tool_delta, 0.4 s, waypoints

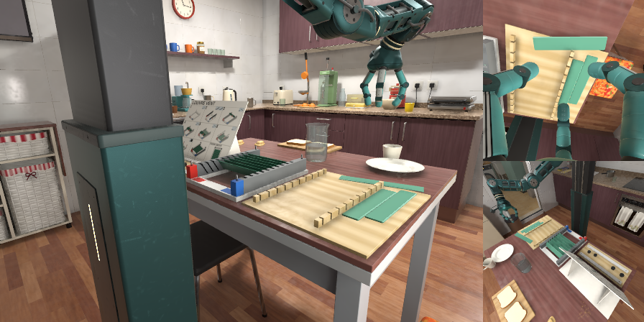R 428 51 851, 0 100 0, 46 0 -89, 70, tips 0 -44 152, 37 22 152, -37 22 152. Base. Camera 322, -1 26 97, 100 2 0

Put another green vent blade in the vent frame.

R501500605500500500501t500500500i500500500m500500500 B500500500
